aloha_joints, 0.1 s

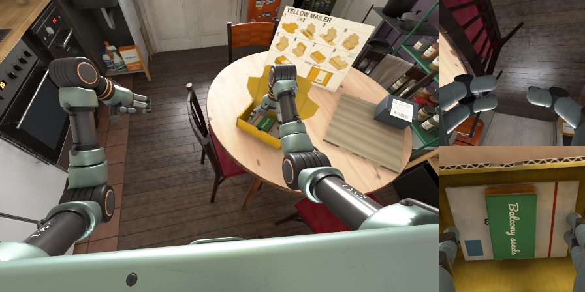R joints 41 1 67 1 -108 -50, 614 -249 802, 0 0 -100, 65 76 -1, 125, tips 0 -72 147, 12 70 148, -12 70 148. L joints 32 13 102 29 -110 -81, 596 243 931, 36 -25 -90, 9 97 -23, 29, tips 0 24 129, 12 -23 130, -12 -22 130. Torso joints 647. Base. Camera 124 -5 1395, 54 -4 -84, -8 -100 0
[0.554, 0.225, 1.788, 0.503, -1.924, -1.420, 0.23, 0.000, 0.024, 0.129, 0.012, -0.023, 0.130, -0.012, -0.022, 0.130, 0.709, 0.022, 1.167, 0.013, -1.878, -0.872, 0.99, 0.000, -0.072, 0.147, 0.012, 0.070, 0.148, -0.012, 0.070, 0.148, 0.647, 0.000, 0.000, 0.000]

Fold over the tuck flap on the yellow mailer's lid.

[0.555, 0.225, 1.788, 0.503, -1.924, -1.420, 0.24, 0.000, 0.024, 0.129, 0.012, -0.023, 0.130, -0.012, -0.022, 0.130, 0.710, 0.022, 1.167, 0.013, -1.878, -0.872, 1.00, 0.000, -0.076, 0.146, 0.012, 0.073, 0.147, -0.012, 0.074, 0.147, 0.647, 0.000, 0.000, 0.000]
